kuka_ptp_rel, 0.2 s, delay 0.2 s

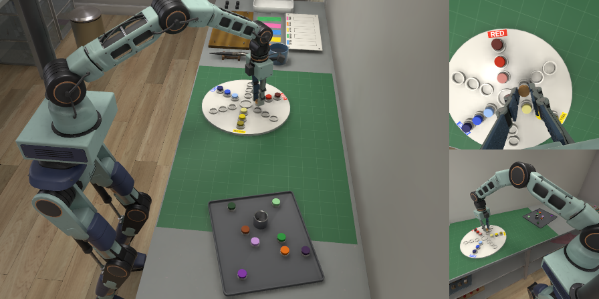R joints -30 61 8 60 -8 57 3, 584 367 895, 4 3 -100, 56 -83 0, 24. Torso joints 402. Base. Camera 585 -940 1867, -7 72 -69, 99 10 0

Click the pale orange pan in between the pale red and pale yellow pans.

PTP_REL {A1 -0.02, A2 0.03, A3 -0.01, A4 -0.05, A5 -0.01, A6 0.03, A7 0.01}
GRIP(14.7)
